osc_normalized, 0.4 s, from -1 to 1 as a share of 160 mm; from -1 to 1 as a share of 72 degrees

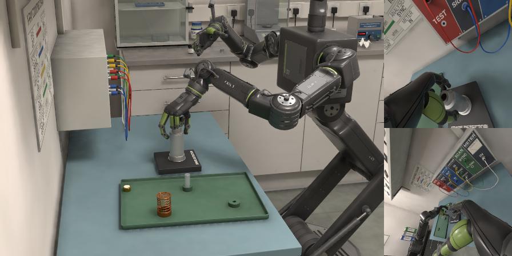R 354 -203 1145, -1 100 -6, 96 -1 -27, 96, tips 15 -12 123, 21 106 124, 4 106 125, -13 107 122, -28 104 102. L 588 129 917, 1 1 -100, -98 -19 -1, 56, tips 15 -11 124, 24 -82 126, 6 -83 125, -10 -40 66, -21 -39 59. Base. Camera 987 1615 1519, -27 -89 -36, -96 29 0

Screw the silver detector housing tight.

[0.000, 0.000, 0.000, 0.000, 0.000, 0.000, -1.00, 0.000, 0.000, 0.000, 0.000, 0.000, 0.000, 0.000, 0.000, 0.000, 0.000, 0.000, 0.000, 0.000, 0.000, 0.000, 0.000, -0.002, 0.000, 0.001, 0.001, -0.015, 0.15, 0.001, -0.032, 0.000, 0.000, 0.044, 0.000, 0.000, 0.041, 0.000, 0.000, 0.000, 0.000, 0.000, 0.000, 0.000, 0.000, 0.000, 0.000]
